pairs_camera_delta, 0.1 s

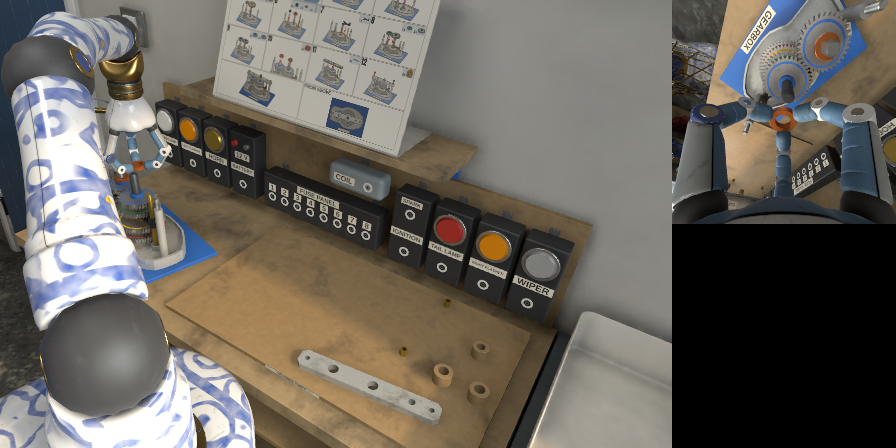R -393 -112 1035, -6 83 55, 55 -43 71, 25, tips 0 -21 132, 18 9 132, -18 10 132. Base. Camera 685, 7 -83 -55

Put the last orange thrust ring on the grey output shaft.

position x=-5 y=+2 z=+3 rotation rx=+0.3 ry=+0.0 rz=+0.3 grip=-15 thumb thumb_x=+0 thumb_y=+3 thumb_z=-3 index index_x=-4 index_y=-3 index_z=-2 middle middle_x=+4 middle_y=-2 middle_z=-3 | base forward=+0 left=+0 turn_left=+0.0
